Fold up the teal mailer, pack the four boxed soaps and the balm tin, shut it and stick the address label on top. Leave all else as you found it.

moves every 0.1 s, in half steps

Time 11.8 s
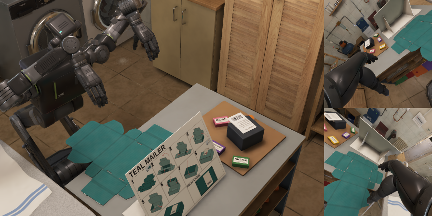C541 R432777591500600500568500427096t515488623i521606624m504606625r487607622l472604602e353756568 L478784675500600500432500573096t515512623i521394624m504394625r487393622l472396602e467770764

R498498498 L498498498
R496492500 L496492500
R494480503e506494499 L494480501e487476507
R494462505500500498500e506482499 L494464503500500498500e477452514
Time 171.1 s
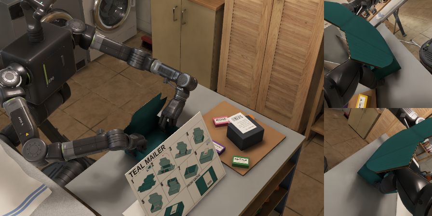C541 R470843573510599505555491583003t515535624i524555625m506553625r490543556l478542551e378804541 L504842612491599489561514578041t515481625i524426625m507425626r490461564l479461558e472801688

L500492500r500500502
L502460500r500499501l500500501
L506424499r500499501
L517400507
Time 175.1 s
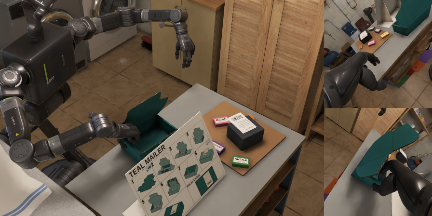C541 R462827572510599503577491563025t515528623i523570625m506568624r490540565l478539559e368799534 L524814699487599494455500589066t515494625i524413625m506413626r490460566l479461559e455784760

R435436421517530507500t500502500i500499500m500499500
R425446420523542510500t500495501i500501501m500502501
R417450425529554512500
R416452437531558513500
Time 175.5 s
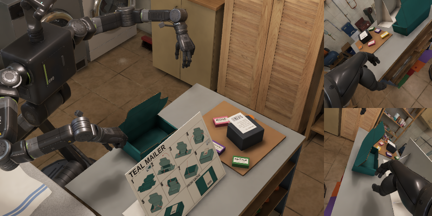C541 R448816558506599516591488539028t515526624i523569625m506569625r490540566l479539559e350793528 L523814699487599494455500589066t515494625i524413625m506413626r490460566l479461559e455784760

R416450453533560511500
R416450477533558511500
R413450495533558513500
R414448507533558513500
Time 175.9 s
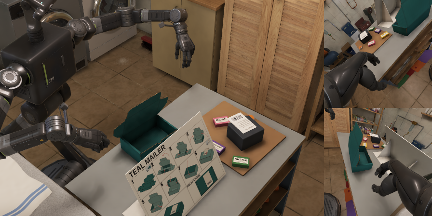C541 R432806552509593535600492496030t515524624i523570626m506569625r490540566l479539559e329785527 L523814699487599494455500589066t515494625i524413625m506413626r490460566l479461559e455784760

R420450509531556513500
R448466506521536508500
R478486502
R498498500502502502500
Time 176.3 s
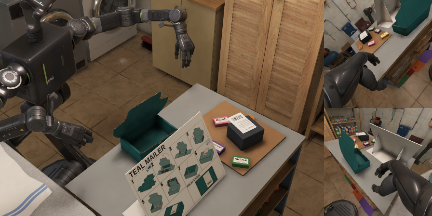C541 R421799554515588545595500470030t515524624i523570626m506569625r490540566l479539559e315777529 L523814699488599494455500589066t515494625i524413625m506413626r490460566l479461559e455784760

hold
hold
hold
hold
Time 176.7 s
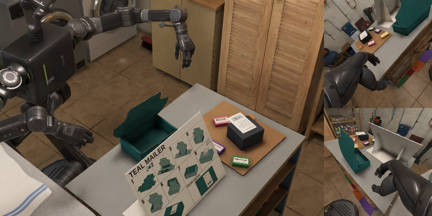C541 R421799554514588545595500470030t515524624i523570626m506569625r490540566l479539559e315777529 L523814699487599494455500589066t515494625i524413625m506413626r490460566l479461559e455784760

hold
B500503496
B499508488
B499514477
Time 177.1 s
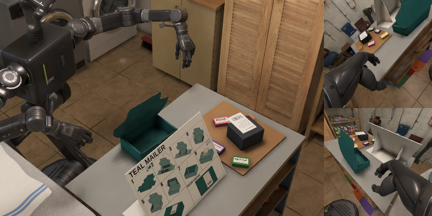C541 R420799554515588545595500468030t515524624i523570626m506569625r490540566l479539559e314777531 L524814697488599495456499590066t515494625i524413625m506413626r490460566l479461559e457784760

B498521468
B498527460
B498532452
B498536444
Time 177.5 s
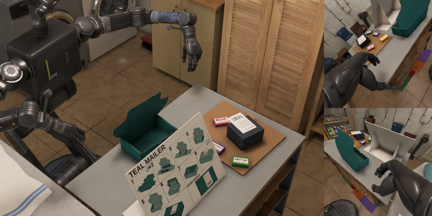C541 R413799558520588543591500458030t515524624i523570626m506569625r490540566l479539559e305777546 L532814689487599496467500594066t515494625i524413625m506413626r490460566l479461559e472784758

B498541437
B498545431
B498548426
B498552421
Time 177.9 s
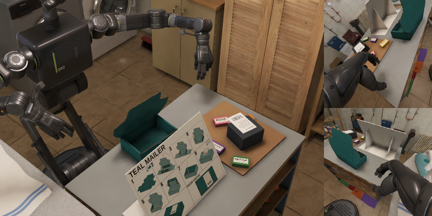C541 R401799567527588538581500441030t515524624i523570626m506569625r490540566l479539559e294777576 L544814672486599498485500599066t515494625i524413625m506413626r490460566l479461559e498784751

B498555416
B498556415
B498556415
B499557413
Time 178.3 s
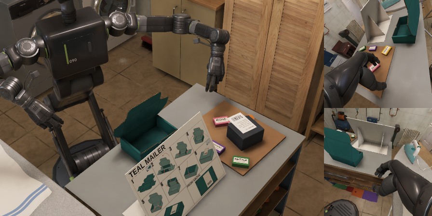C541 R390799581536588530565500424030t515524624i523570626m506569625r490540566l479539559e288777615 L554814649486599502510500600066t515494625i524413625m506413626r490460566l479461559e529784736

B499556414
B499554417
B498551421
B498549425
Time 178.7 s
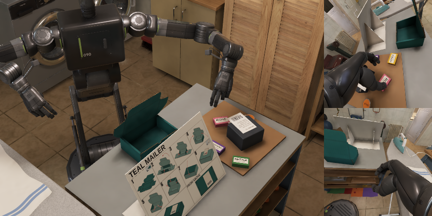C541 R383799596542588521544500410030t515524624i523570626m506569625r490540566l479539559e291777654 L558814623487599505533500594066t515494625i524413625m506413626r490460566l479461559e554785714

B498546429
B498542436
B498538442
B498534448
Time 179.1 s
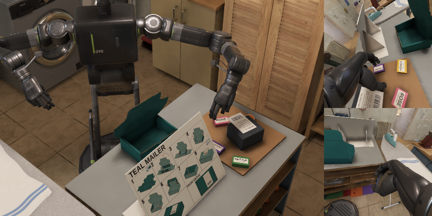C541 R379799609545588513527500404030t515524624i523570626m506569625r490540566l479539559e301777684 L557814603488599507551500586066t515494625i524413625m506413626r490460566l479461559e570784693

B498528457
B498522466
B499517474
B499510484
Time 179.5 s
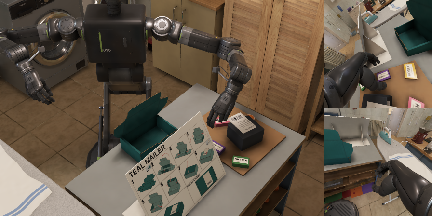C541 R379799617546588508516500401030t515524624i523570626m506569625r490540566l479539559e308777700 L554814591489599509559500580066t515494625i524413625m506413626r490460566l479461559e577784680

hold
hold
hold
L502536482505506506500t500501500i500499500m500499500 B500500499
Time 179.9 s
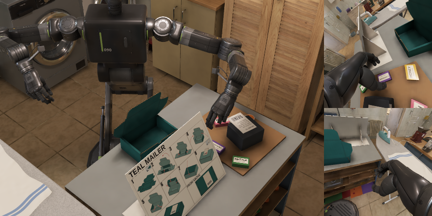C541 R378799618547588507515500401030t515524624i523570626m506569625r490540566l479539559e309777701 L553814590489599509560500580066t515494625i524413625m506413626r490460566l479461559e578784678

L509576465509510511500
L510602453511514515500
L510594455511514513500
L504558472
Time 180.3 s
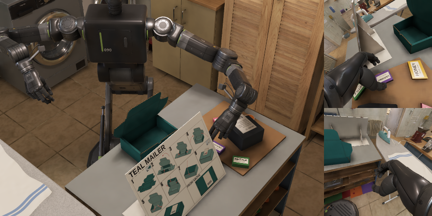C541 R378799618546588507515500401030t515524624i523570626m506569625r490540566l479539559e309777702 L555830583482597516567500574067t515495625i524412625m506412626r490460566l479461559e570793666

L499522488
hold
hold
hold
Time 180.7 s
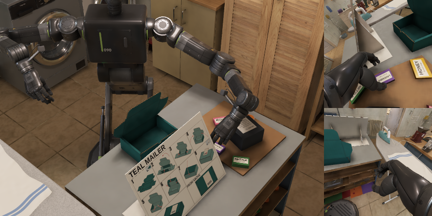C541 R378799618546588507515500401030t515524624i523570626m506569625r490540566l479539559e309777702 L555833581481597518568500573067t515495625i524412625m506412626r490460566l479461559e568794663

L500498502500500500500
L500502502t500499500i500503500m500503500
L500522504t500496500i500505500m500505500
L501544506500496500500i500505500m500505500
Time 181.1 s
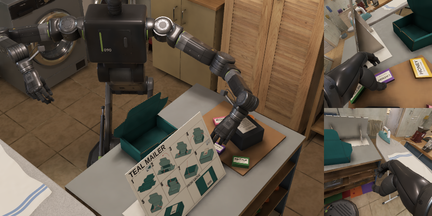C541 R378799618546588507515500401030t515524624i523570626m506569625r490540566l479539559e309777702 L555835581481597518568500573064t515493625i524415625m506415626r490460566l479461559e568794664

L501558510t500497500i500505500m500505500
L501554510500496500500t500497500i500505500m500505500
L501534506t500496500i500505500m500506500
Li500505500m500506500
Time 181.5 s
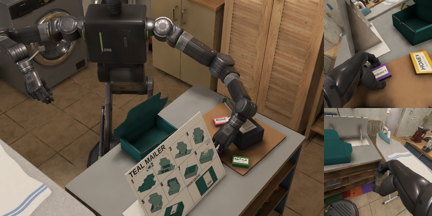C541 R378799618546588507515500401030t515524624i523570626m506569625r490540566l479539559e309777702 L555845583481597517566500575053t515489625i524422625m506421626r490460566l479461559e568798666

Lt500496500i500505500m500506500
Lt500496500i500505500m500506500
Lt500496500i500505500m500501500
L500498502t500500499i500505500m500499499
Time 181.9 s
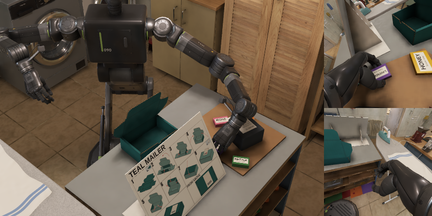C541 R378799618546588507515500401030t515524624i523570626m506569625r490540566l479539559e309777702 L555845583481597517566500575044t515486625i524427626m506427626r490460566l479461559e568798666

Lt500496500i499502500m500504499
Lt501489499i499504499m500507498r500500498l500499499
Lt502482497i499507498m500509497r500500497l501500497
Lt502481497i499508498m500509498l501499497
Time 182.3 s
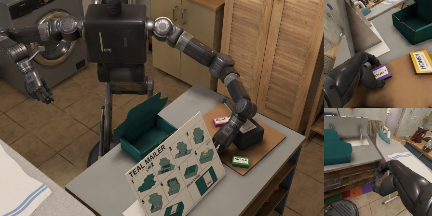C541 R378799618546588507515500401030t515524624i523570626m506569625r490540566l479539559e309777702 L555846583481597517566500575042t515485624i524428625m506428625r490460564l479461558e568798666

Lt501481497i499509498m500510498r500500497
Lr500500497l500500498
Ll500500498
Lr500500497l500500498
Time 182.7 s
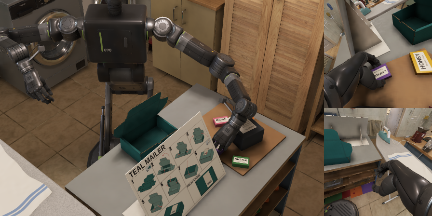C541 R378799618546588507515500401030t515524624i523570626m506569625r490540566l479539559e309777702 L555846583481597517566500575041t515484624i524428625m506429626r490460561l479460555e568798666

L498492502
L493462509r500499497l500499498
L485430517
L463422531500508500500e527468528
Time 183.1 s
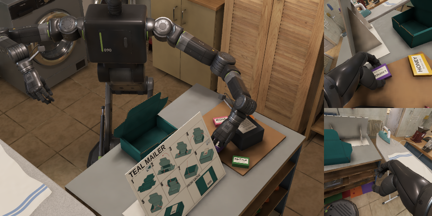C541 R378799618546588507515500401030t515524624i523570626m506569625r490540566l479539559e309777702 L554839584481597517566500575041t515484624i524428625m506429626r491459558l479459552e570796668

L438436544500518500500m499510497r499499499l500499499
L414456554500526500500
L403468557500530500500
L395474561500534502500r500499499l500500499
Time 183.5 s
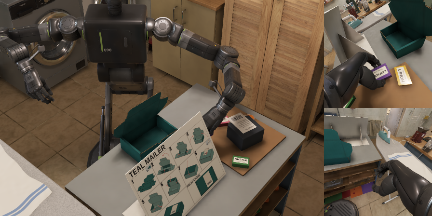C541 R378799618546588507515500401030t515524624i523570626m506569625r490540566l479539559e309777702 L539829594484597519577499564041t515484624i524428625m506429626r490458557l478458552e574793673

L393474561500534502500
L393472561502534502500
L394474555502532500500
L395484521500530500500
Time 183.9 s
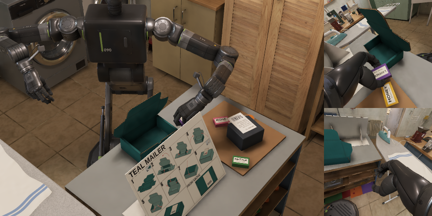C541 R378799618546588507515500401030t515524624i523570626m506569625r490540566l479539559e309777702 L519825606489597523589499545041t515484624i524428625m506429626r490458556l478458551e574793673

L394494483500526502500e447528422
L393504451502524502500
L394506439502522500500
L394506435500522500500
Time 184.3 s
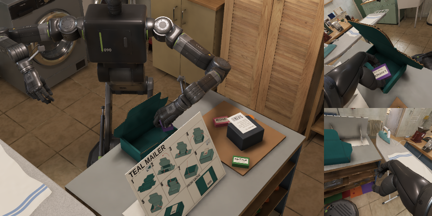C541 R378799618546588507515500401030t515524624i523570626m506569625r490540566l479539559e309777702 L498825599493596525596499529041t515484624i524428625m506429626r490458556l478458551e561799656

L396510439498520500500
L414532453498518500500
L437556473498512500500
L465568495
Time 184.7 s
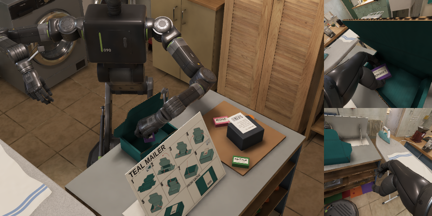C541 R378799618547588507515500401030t515524624i523570626m506569625r490540566l479539559e309777702 L481831589496596526599499517041t515484624i524428625m506429626r490458556l478458551e544802642

L481570510498502502500
L489570517
L489566517t500481496m500510496r500499500
L493542511
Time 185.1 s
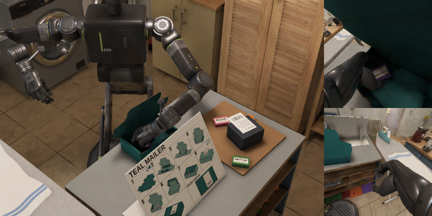C541 R378799618546588507515500401030t515524624i523570626m506569625r490540566l479539559e309777702 L477845591496597526599500516041t515484624i524429625m506429626r490457556l478458551e542809645

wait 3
L502500502t500490499i500504499m500505499
Lt500501500i500501500m500501500
Li500499500m500499500
Lt500501500i500498500m500498500
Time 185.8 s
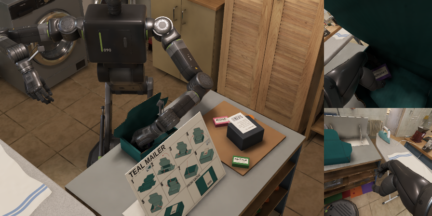C541 R378799618547588507515500401030t515524624i523570626m506569625r490540566l479539559e309777702 L476847591496597525599500516044t515487624i524428625m506428625r490457556l478458551e542810645

Lt500501500i500497500m500498500
Lt500502500i500497500m500497500
Lt500506500i500491500m500491500r500502503l500501503
Lt500503500r500501503
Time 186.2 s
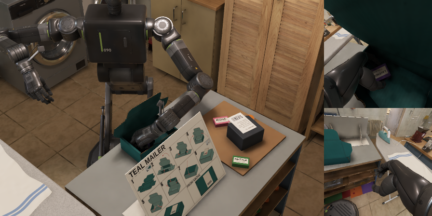C541 R378799618547588507515500401030t515524624i523570626m506569625r490540566l479539559e309777702 L477847591496597525599500516055t515491624i524421625m506421625r490458558l478459552e542810645

Lt501500500m500494500r500502506l501502506
Lt500498500r500501504l501501504
Ll500500503
Lt500499500r500500502l500500502
Lr500500502
Lr500500502
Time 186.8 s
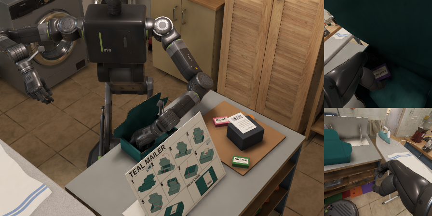C541 R378799618547588507515500401030t515524624i523570626m506569625r490540566l479539559e309777702 L477847591496597525599500516057t515489624i524418625m506417625r490459564l478461558e542810645

Lr500500502l501500501
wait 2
Ll500500501
L502498502
L504498502
hold
L504498502
hold
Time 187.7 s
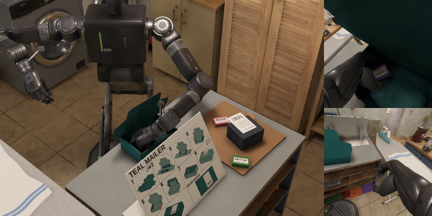C541 R378799618547588507515500401030t515524624i523570626m506569625r490540566l479539559e309777702 L477847591496597525599500516057t515489624i524418625m506417625r490459566l479461560e543810645

hold
hold
L510462495t500505500i500494500m500495500e507478491
L519426490m500494500
L534402493500496500500
